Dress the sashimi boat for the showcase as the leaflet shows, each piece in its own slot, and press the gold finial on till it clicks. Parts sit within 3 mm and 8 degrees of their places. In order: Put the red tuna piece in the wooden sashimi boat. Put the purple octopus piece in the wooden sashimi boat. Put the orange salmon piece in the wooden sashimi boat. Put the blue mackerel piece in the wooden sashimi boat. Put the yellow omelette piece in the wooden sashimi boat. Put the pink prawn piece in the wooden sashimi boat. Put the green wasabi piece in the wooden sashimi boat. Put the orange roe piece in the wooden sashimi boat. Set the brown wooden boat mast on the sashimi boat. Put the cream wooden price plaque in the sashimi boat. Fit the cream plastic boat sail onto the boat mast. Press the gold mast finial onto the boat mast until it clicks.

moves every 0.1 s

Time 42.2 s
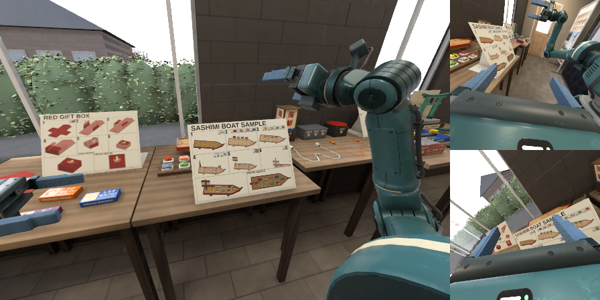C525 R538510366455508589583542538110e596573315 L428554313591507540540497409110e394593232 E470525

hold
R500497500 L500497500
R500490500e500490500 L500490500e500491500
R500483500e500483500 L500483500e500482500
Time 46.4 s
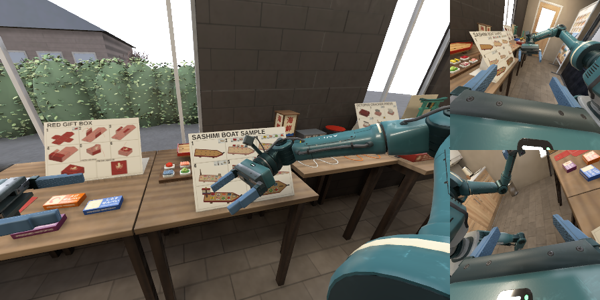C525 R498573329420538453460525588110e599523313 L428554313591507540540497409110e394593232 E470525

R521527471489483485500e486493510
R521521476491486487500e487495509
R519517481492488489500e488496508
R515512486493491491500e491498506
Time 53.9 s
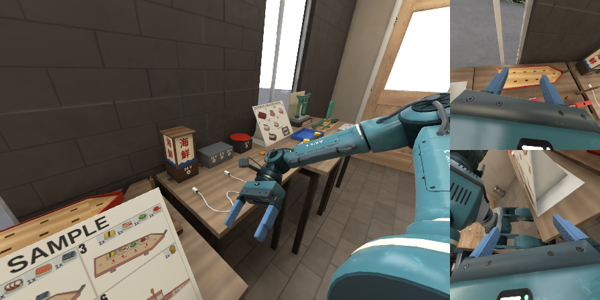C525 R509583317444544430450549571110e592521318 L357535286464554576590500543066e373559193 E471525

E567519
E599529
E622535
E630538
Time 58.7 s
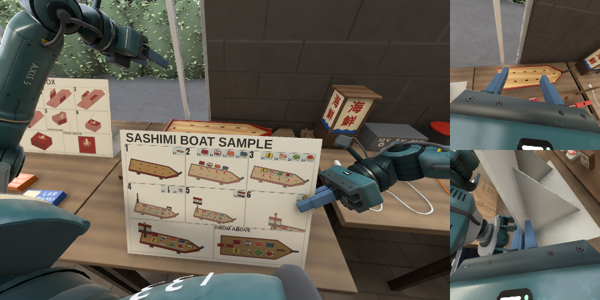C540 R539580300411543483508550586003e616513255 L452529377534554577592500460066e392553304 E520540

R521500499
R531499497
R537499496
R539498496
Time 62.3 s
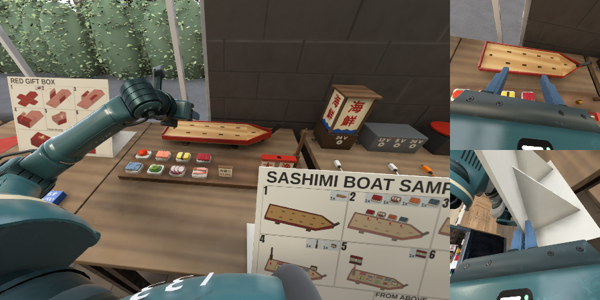C540 R609579271412544484509550586003e632521218 L470570373517560578598500479066e398569304 E520540

L520545495497493500500
L519542495497493501500
L516540496498494501500
L512536497499496500500
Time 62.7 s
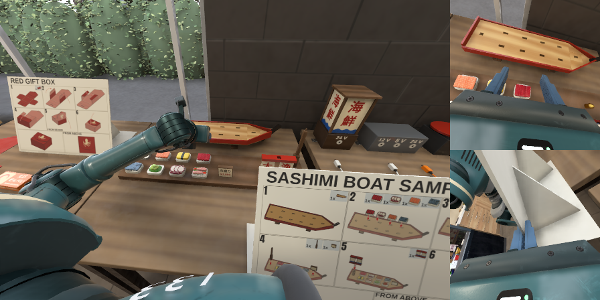C540 R609579271411544484509550586003e632521218 L478588371508563578599500489066e407579306 E520540

L508531498
L505522499e499500499
L503515499e495490503
L500508500e496491503
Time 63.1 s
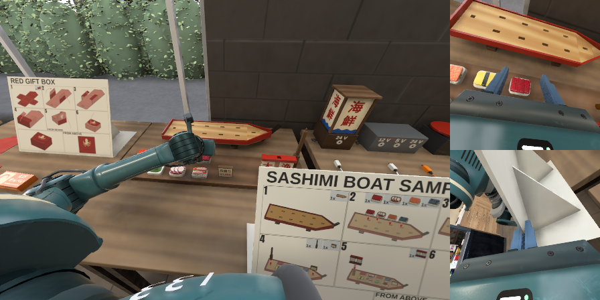C540 R609579271412544484509550586003e632521218 L481599370507563578600500490066e407581305 E520540

hold
hold
hold
hold
L500506497e496492502
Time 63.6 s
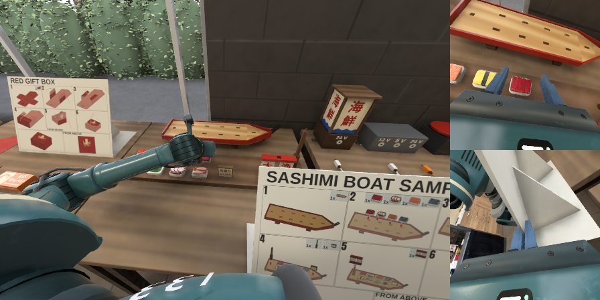C540 R609579271411544484509550586003e632521218 L481599370507563577600500490066e407580305 E520540

L500512495500500501500e492483505
L499515496e493477508
L500517499e494474510
L500515500e497476510
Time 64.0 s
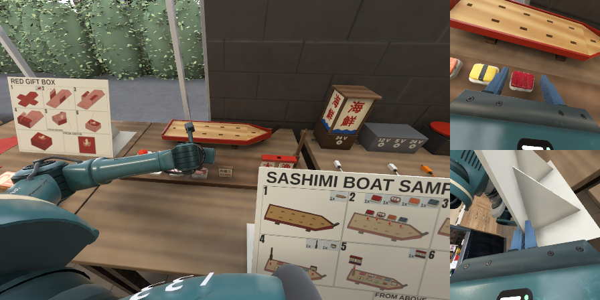C540 R609580271411544484509550586003e632521218 L481606369507563578600501491066e404571308 E520540

L499512500e498480508
Le499488505
hold
hold
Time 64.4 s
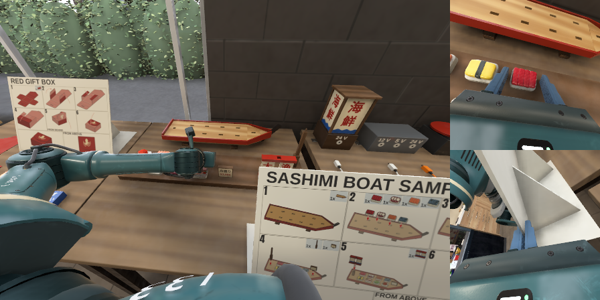C540 R609579271411544484509550586003e632521218 L480609369507563577600501491066e404566311 E520540

L500500500500500500474
hold
hold
hold
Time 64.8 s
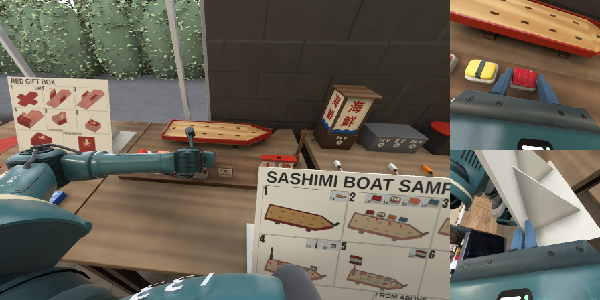C540 R609579271411544484509550586003e632521218 L480609369507563577600501491051e404566311 E520540

hold
hold
L500492500
L500482499
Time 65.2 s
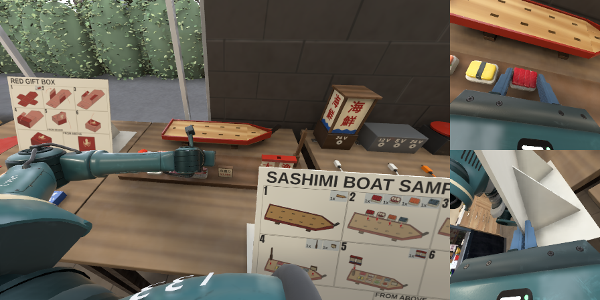C540 R609579271411544484509550586003e632521218 L480607369507563578600501491051e404565311 E520540

L500473500
L500468501
L498466504
L497468509
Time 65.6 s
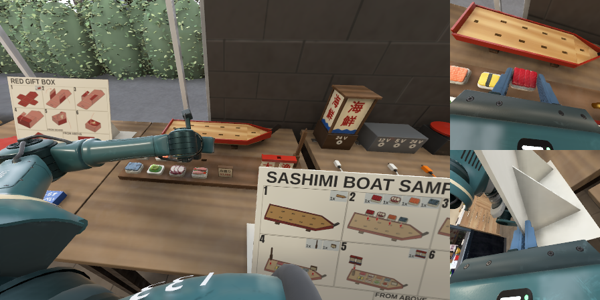C540 R609580271411544484509550586003e632521218 L480593370507563577600501491051e403561312 E520540

L493474518
L490481528
L487488538
L485495546500501500500e500492502
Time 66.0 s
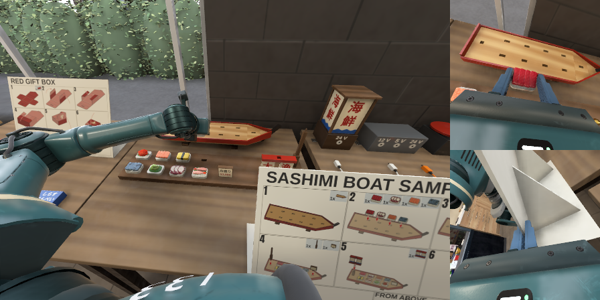C540 R609579271411544484509550586003e632521218 L475586383507563577600501491051e403557313 E520540

L483499548
L483499549
L484500548
L484500547
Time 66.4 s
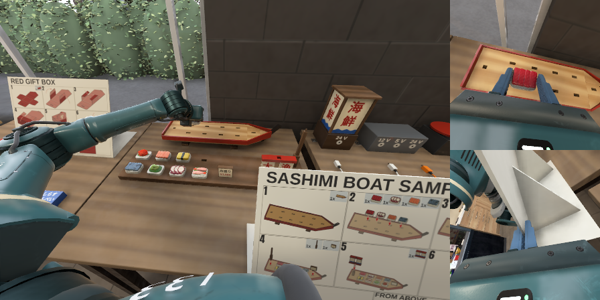C540 R609580271411544484509550586003e632521218 L468586404507563577600501490051e405556315 E520540

L485502543
L487505538
L491513528
L495519518
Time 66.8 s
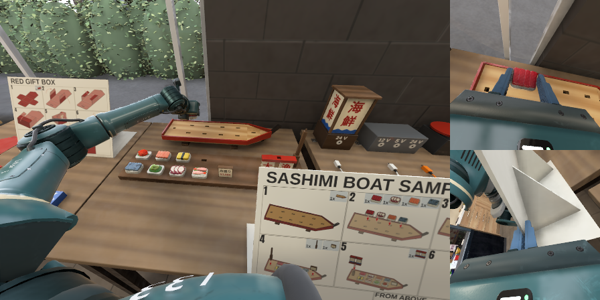C540 R609580271411544484509550586003e632521218 L462590419507563577600500490051e411557318 E520540

L498521508500501500500
L499517502
L500509500
hold
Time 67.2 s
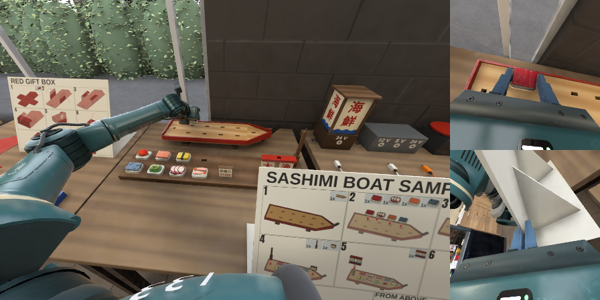C540 R609580271411544484509550586003e632521218 L462595420508563577599500489051e412559318 E520540

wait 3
L500501499
L498503499
L497504499500499500500
L498505499
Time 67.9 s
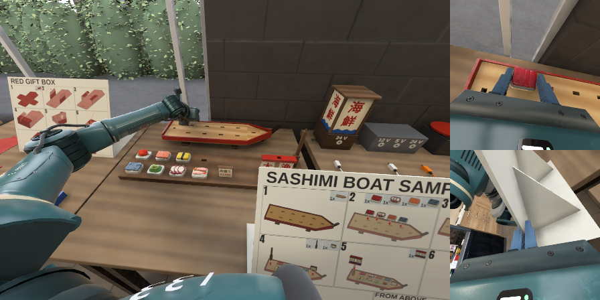C540 R609580271411544484509550586003e632521218 L461597420508563577599500490051e412560318 E520540

L499505499
L500505500
L500505500
L500506500
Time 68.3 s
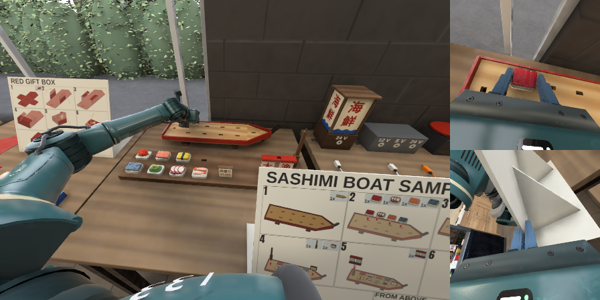C540 R609580271411544484509550586003e632521218 L461599420507563577600501490051e412560318 E520540

L500507500
L500506500
L500504500
hold
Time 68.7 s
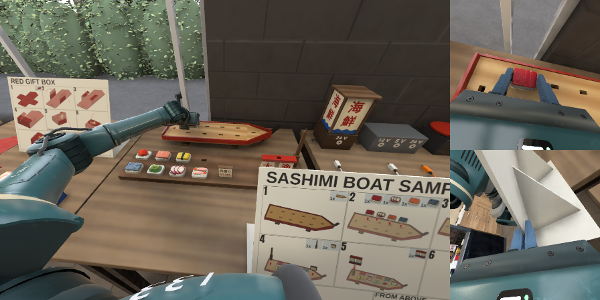C540 R609580271411544484509550586003e632521218 L461601420507563577600501490051e412561318 E520540

hold
L500501500500500500510
L500501500500500500508
hold
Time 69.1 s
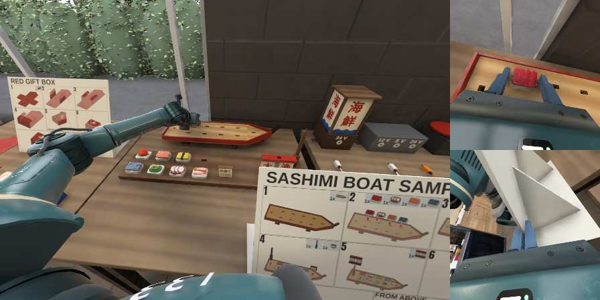C540 R609580271411544484509550586003e632521218 L461601420507563577600501490059e412561318 E520540

hold
hold
hold
L500490500
L500479499e497488502
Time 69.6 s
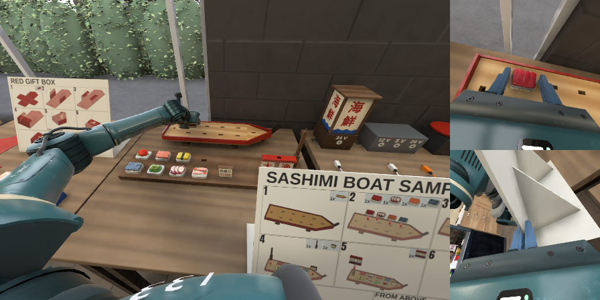C540 R609580271411544484509550586003e632521218 L461598420507563577600500490059e412561318 E520540

L500469497
L499467491500500500507
L499477476499500500500
L498492460498500500500
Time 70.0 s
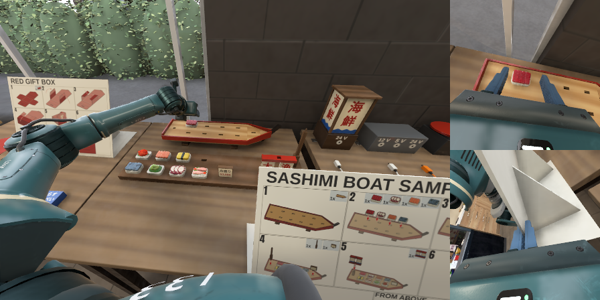C540 R609580271411544484509550586003e632521218 L461588412507564577600500490066e408556316 E520540

L497502450497500500500
L497506446497500500500
L498507445497500501500
L498508444497500501500
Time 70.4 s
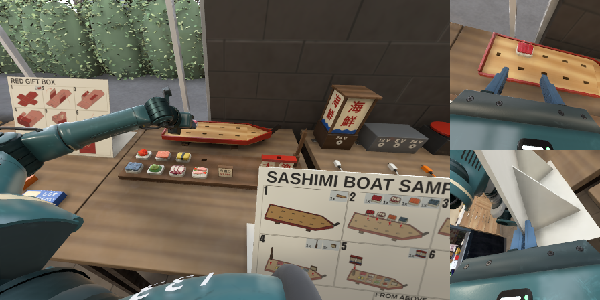C540 R609579271411544484509550586003e632521218 L460589389507566574599501490066e396554307 E520540

L498508444497500500500
L497507445497500500500
L497507446496500500500
L498508448496499500500
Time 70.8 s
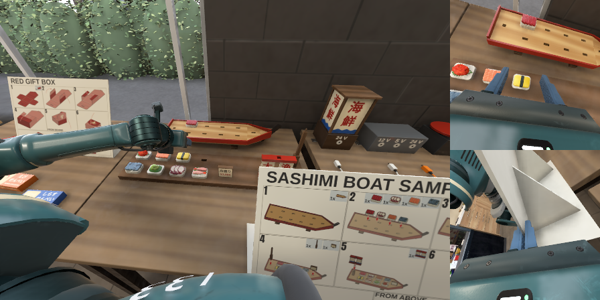C540 R609579271411544484509550586003e632521218 L459592366507569572600500490066e387552298 E520540

L499512456
L499516466498500500500
L499518480
L500516492e500499500
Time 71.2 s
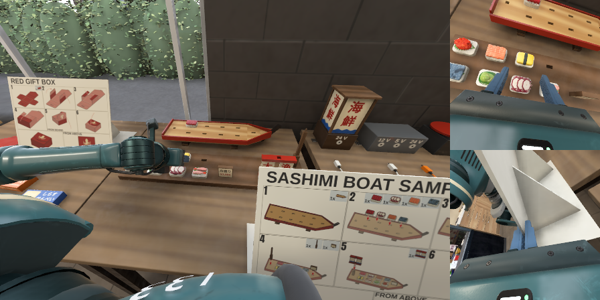C540 R609579271411544484509550586003e632521218 L459598353506571570600500491066e384551294 E520540

L500510498
hold
hold
hold
hold
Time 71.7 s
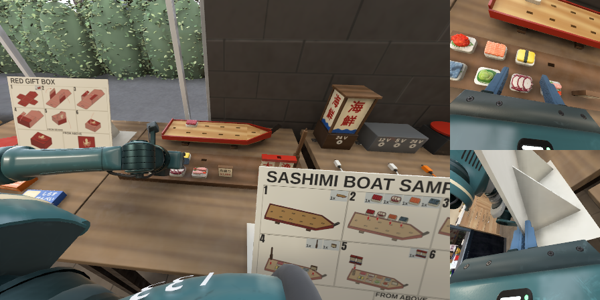C540 R609579271411544484509550586003e632521218 L459599353506571570600500491066e384550294 E520540

L500506498
L500513497
L500517498
L500517500
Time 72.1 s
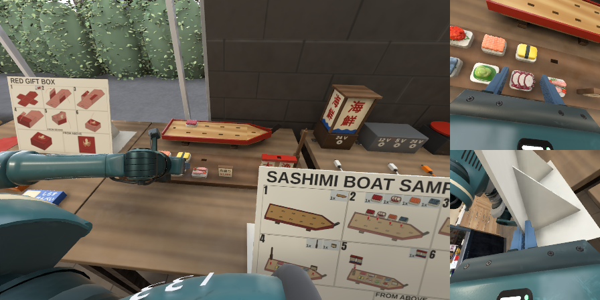C540 R609579271411544484509550586003e632521218 L459605352507571570600500490066e384552294 E520540

L500515500
L500511500
L500506499
hold
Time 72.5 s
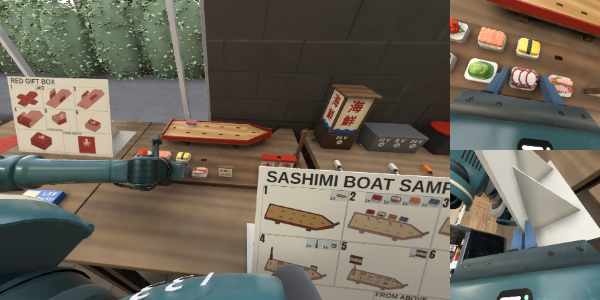C540 R609579271411544484509550586003e632521218 L459609352506571570600500490066e385553295 E520540

hold
L500500500500499500474
hold
hold
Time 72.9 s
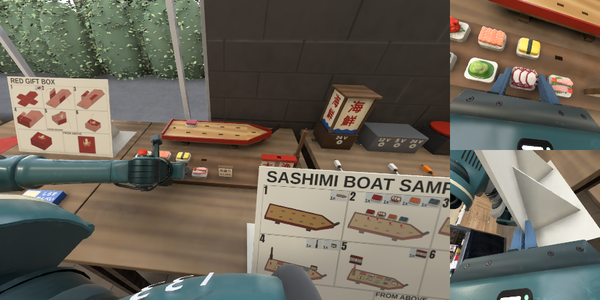C540 R609579271411544484509550586003e632521218 L459609352506571570600500491054e385554295 E520540

hold
hold
hold
L500491500
L500481500
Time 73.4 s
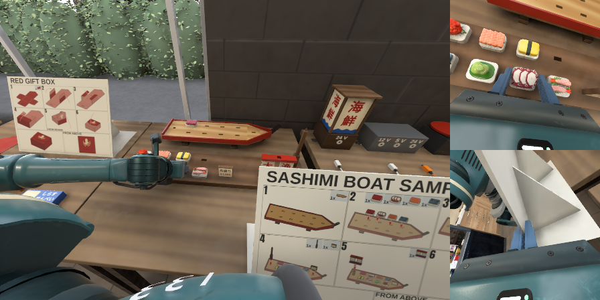C540 R609579271411544484509550586003e632521218 L459606352506571570600500491054e385553295 E520540

L500472500
L499468501
L501466505
L503468512500500501500
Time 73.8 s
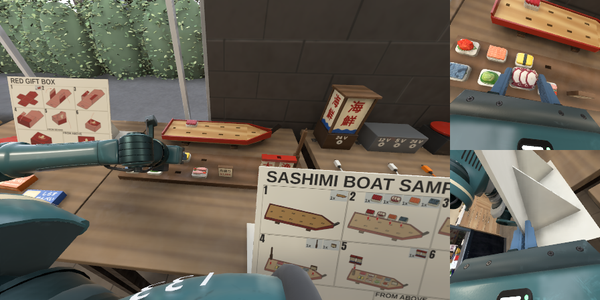C540 R609579271411544484509550586003e632521218 L459593354506571570600500491054e384550294 E520540

L507475522
L510483532
L513490541
L516496547500501500500
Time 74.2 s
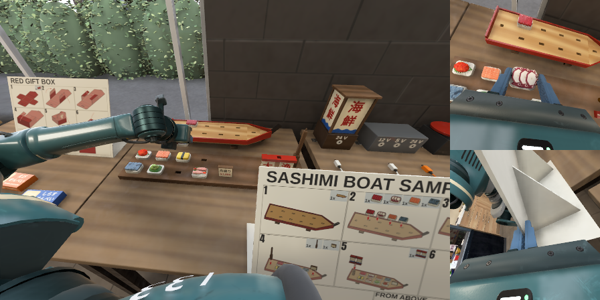C540 R609579271411544484509550586003e632521218 L464586369505572570600501491054e390551302 E520540

L517499550e524505525
L516499550
L516499549
L517500550
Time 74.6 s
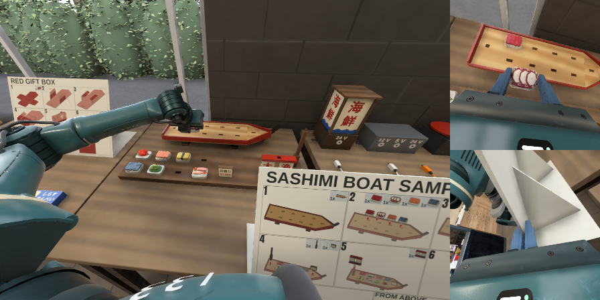C540 R609579271411544484509550586003e632521218 L471587390506572569600501491054e402554313 E520540

L517500551
L516500550
L514501546
L512504539
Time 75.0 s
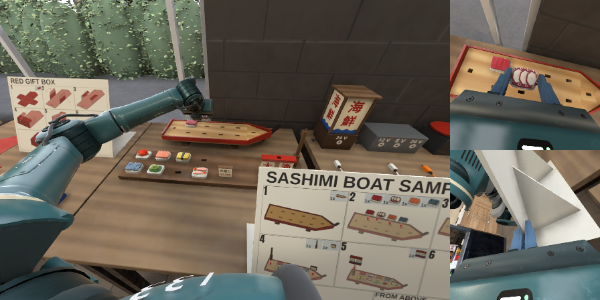C540 R609579271411544484509550586003e632521218 L477587411506572569600501491054e417556322 E520540

L509512530501501500500
L506519518
L503521509
L501517503
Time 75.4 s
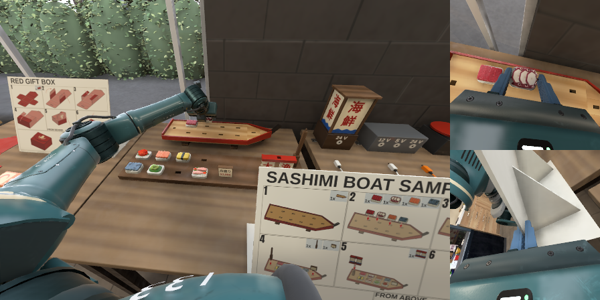C540 R609579271411544484509550586003e632521218 L480595418506572570599501490054e425558324 E520540

L499509501
hold
hold
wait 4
L500502499
